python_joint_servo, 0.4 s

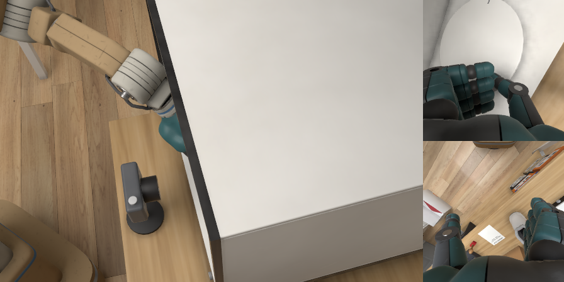R joints 67 -7 50 7 -111 -65, 647 2 967, 0 0 -100, 0 100 0, 156, tips 0 -96 181, 43 93 184, 14 93 184, -14 93 184, -43 93 184. L joints 6 45 98 -150 69 -102, 559 527 842, 53 19 -82, -24 -90 -37, 0, tips 0 0 180, 43 -9 145, 14 -9 145, -14 -9 145, -43 -9 145. Torso joints 529. Camera 808 150 1687, -30 40 -87, 84 55 -4
right.servo_j([1.177, -0.115, 0.867, 0.126, -1.942, -1.137])
right.gripper.move(0.156)
right.move_thumb(0.000, -0.096, 0.181)
right.move_index(0.043, 0.093, 0.184)
right.move_middle(0.014, 0.093, 0.184)
right.move_ring(-0.014, 0.093, 0.184)
right.move_little(-0.043, 0.093, 0.184)
left.servo_j([0.105, 0.793, 1.709, -2.619, 1.212, -1.773])
left.gripper.move(0.000)
left.move_thumb(0.000, 0.000, 0.180)
left.move_index(0.043, -0.009, 0.145)
left.move_middle(0.014, -0.009, 0.145)
left.move_ring(-0.014, -0.009, 0.145)
left.move_little(-0.043, -0.009, 0.145)
torso.move(0.529)

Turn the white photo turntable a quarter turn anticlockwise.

right.servo_j([1.178, -0.115, 0.864, 0.126, -1.941, -1.137])
left.servo_j([0.109, 0.775, 1.700, -2.629, 1.207, -1.789])
left.move_thumb(0.000, 0.000, 0.181)
